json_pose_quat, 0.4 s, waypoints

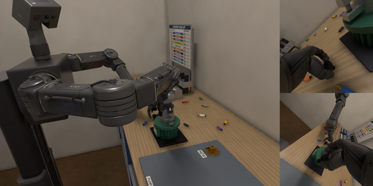R 495 -114 234, 2 0 -100, 0 100 0, 19, tips 12 24 104, 20 54 105, 5 57 105, -9 36 47, -18 35 42. L 542 166 38, 0 -2 -100, -99 -11 0, 38, tips 12 -14 104, 20 -65 106, 6 -65 106, -9 -34 55, -18 -33 50. Base. Camera 285 -818 604, 17 91 -37, 97 -22 -9
{"right": {"position": [0.495, -0.114, 0.234], "rotation": [0.011, -0.001, 1.000, -0.002], "gripper": 0.019, "thumb": [0.012, 0.024, 0.104], "index": [0.020, 0.054, 0.105], "middle": [0.005, 0.057, 0.105], "ring": [-0.009, 0.036, 0.047], "little": [-0.018, 0.035, 0.042]}, "left": {"position": [0.542, 0.166, 0.038], "rotation": [0.005, 0.743, -0.669, 0.007], "gripper": 0.038, "thumb": [0.012, -0.014, 0.104], "index": [0.020, -0.065, 0.106], "middle": [0.006, -0.065, 0.106], "ring": [-0.009, -0.034, 0.055], "little": [-0.018, -0.033, 0.050]}, "base": [0.000, 0.000, 0.000]}

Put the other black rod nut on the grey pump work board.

{"right": {"position": [0.428, -0.168, 0.109], "rotation": [0.019, 0.245, 0.969, -0.002], "gripper": 0.004, "thumb": [0.013, 0.038, 0.100], "index": [0.019, 0.049, 0.103], "middle": [0.005, 0.049, 0.102], "little": [-0.018, 0.034, 0.043]}, "left": {"little": [-0.018, -0.033, 0.049]}}
